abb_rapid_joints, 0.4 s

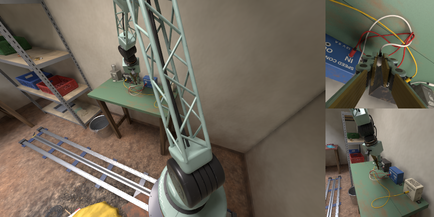R joints 22 33 108 -25 17 42, 808 -354 103, 32 -26 -91, 66 75 2, 11. Torso joints 36. Base. Camera 34 149 628, 47 -53 -70, -75 -66 0
MoveAbsJ [21.6,32.6,108.1,-24.6,17.3,42.3], vmax, fine, tool0;
g_MoveTo 11.5;
Set_torso [35.5];
Set_base [0.0,0.0,0.0];

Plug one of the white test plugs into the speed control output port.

MoveAbsJ [22.5,31.4,113.1,-42.3,21.3,75.6], vmax, fine, tool0;
g_MoveTo 0.0;
